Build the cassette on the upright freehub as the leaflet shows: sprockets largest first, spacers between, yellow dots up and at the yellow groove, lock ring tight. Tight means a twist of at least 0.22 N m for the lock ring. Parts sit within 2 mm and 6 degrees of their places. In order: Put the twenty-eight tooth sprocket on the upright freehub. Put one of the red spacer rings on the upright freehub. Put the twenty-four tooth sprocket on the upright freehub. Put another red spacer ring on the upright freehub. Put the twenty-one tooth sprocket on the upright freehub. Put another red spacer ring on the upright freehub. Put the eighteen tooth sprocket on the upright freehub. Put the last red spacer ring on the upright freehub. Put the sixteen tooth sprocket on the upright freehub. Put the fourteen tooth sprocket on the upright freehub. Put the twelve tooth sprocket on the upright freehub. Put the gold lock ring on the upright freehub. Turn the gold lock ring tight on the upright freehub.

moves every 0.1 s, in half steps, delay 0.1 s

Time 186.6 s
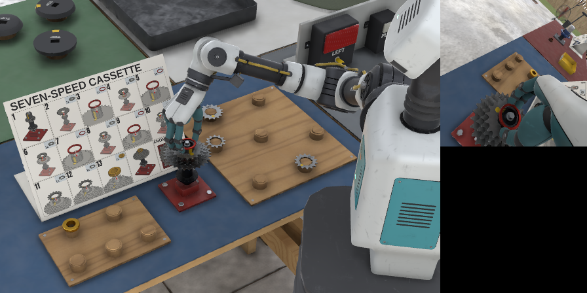C540 R491781584505600495433499426038t515520624i523573625m506572625r490542560l479540555e579743589

R501500498506500507500
R503500497507500509500
hold
R501498496502500501500
hold
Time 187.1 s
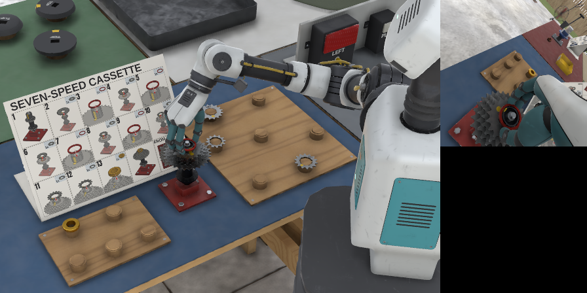C540 R491781584500600498433499426038t515520624i523572625m506573625r490542560l479540555e583742591

hold
hold
hold
hold
R499498498
hold
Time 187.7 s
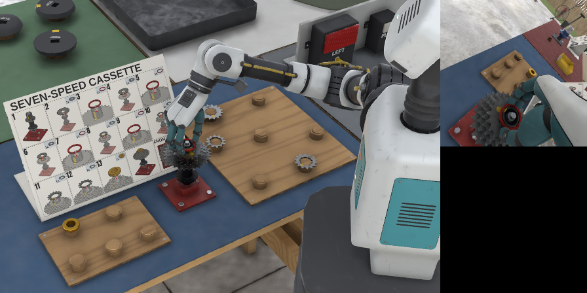C540 R491781584500600499433499426038t515520624i523572625m506573625r490542560l479540555e582743590

hold
hold
R500500500
R500504500
hold
Rt499505499i500497500
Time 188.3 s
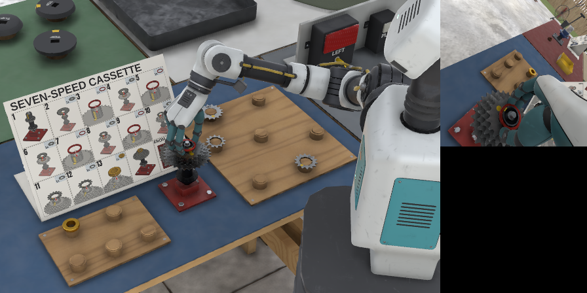C540 R491782584500600499433499426038t515520624i523572625m506573625r490542560l479540555e582743590

hold
hold
Rt500503500i500499500m500499500
Rt501500500i500501500m500500501
Rt500498500i500502500m500502500
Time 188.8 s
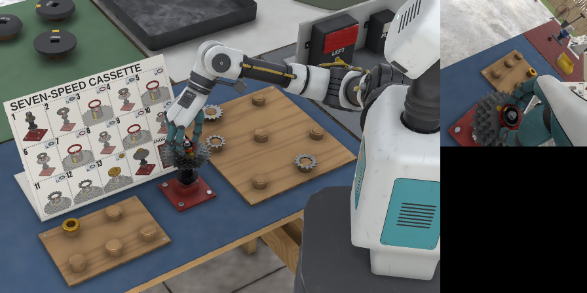C540 R490782584500600499433499426038t515520624i524572626m506573625r490542560l479540555e582743590

Rt500496500i500504500m500504500
Rt500496500i500504500m500505500
hold
Rt500497500i500503500
Rt500497500m500502500
